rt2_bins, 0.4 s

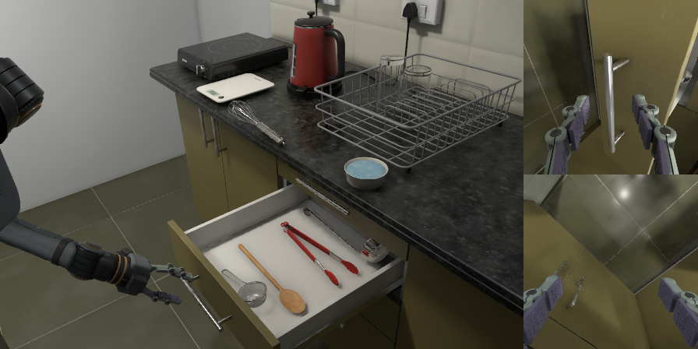R 640 -217 252, 0 0 -100, 0 100 0, 106. L 279 288 60, 67 37 -64, 47 46 76, 52. Camera 666 -417 837, -19 83 -53, 98 19 -7

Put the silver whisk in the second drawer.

0 128 128 128 128 128 128 0 150 116 169 95 131 93 130
